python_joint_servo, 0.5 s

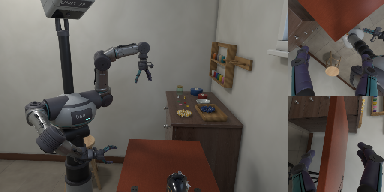R joints 85 9 40 116 -53 43 -50, 223 102 799, 18 94 -30, 3 30 95, 71, tips 0 -41 96, 8 41 97, -8 41 97. L joints 165 -15 -63 86 21 -100 32, 215 319 1163, 0 0 -100, 0 -100 0, 83, tips 0 50 96, 8 -49 97, -8 -49 97. Torso joints 265. Camera 1075 -451 1410, -71 64 -28, 67 74 0
right.servo_j([1.489, 0.151, 0.700, 2.022, -0.919, 0.758, -0.866])
right.gripper.move(0.071)
right.move_thumb(0.000, -0.041, 0.096)
right.move_index(0.008, 0.041, 0.097)
right.move_middle(-0.008, 0.041, 0.097)
left.servo_j([2.874, -0.268, -1.098, 1.494, 0.365, -1.750, 0.556])
left.gripper.move(0.083)
left.move_thumb(0.000, 0.050, 0.096)
left.move_index(0.008, -0.049, 0.097)
left.move_middle(-0.008, -0.049, 0.097)
torso.move(0.265)

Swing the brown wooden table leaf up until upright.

right.servo_j([1.041, -0.073, 0.746, 1.435, -1.351, 0.914, -0.574])
right.gripper.move(0.058)
right.move_thumb(0.000, -0.037, 0.096)
right.move_index(0.008, 0.032, 0.097)
right.move_middle(-0.008, 0.032, 0.097)
left.servo_j([2.874, -0.269, -1.098, 1.495, 0.365, -1.749, 0.556])
